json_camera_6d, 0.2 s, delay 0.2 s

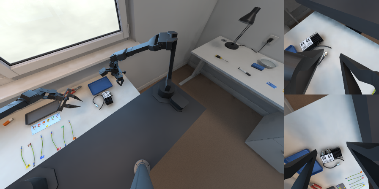R -181 -97 742, -4 66 75, 46 68 -57, 66. L -442 64 672, 67 36 65, -32 93 -18, 36. Camera 752, 0 -53 -85
{"right": {"position": [-0.181, -0.097, 0.742], "rotation": [0.888, -0.322, 0.328, 0.458, 0.681, -0.571], "gripper": 0.066}, "left": {"position": [-0.442, 0.064, 0.672], "rotation": [0.666, 0.089, -0.741, -0.323, 0.930, -0.178], "gripper": 0.036}}

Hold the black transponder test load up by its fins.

{"right": {"position": [-0.210, -0.055, 0.740], "rotation": [0.428, -0.774, 0.467, 0.903, 0.392, -0.177], "gripper": 0.066}, "left": {"position": [-0.436, 0.064, 0.716], "rotation": [0.662, 0.242, -0.710, -0.490, 0.856, -0.166], "gripper": 0.036}}
